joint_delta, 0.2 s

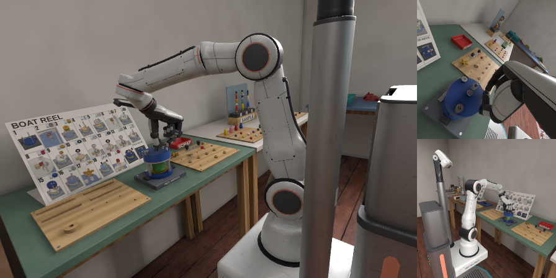R joints -19 6 97 -71 103 73, 563 18 132, 0 -3 -100, 16 -99 3, 4, tips 25 49 154, 26 83 156, 9 64 90, -14 60 80, -31 59 72. Torso joints 365. Base. Camera -160 533 426, 66 -69 -30, -74 -67 -8

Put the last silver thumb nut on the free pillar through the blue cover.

R496510498491508502496t501505498i501496498m500499500r500500500l501500500 B500500500
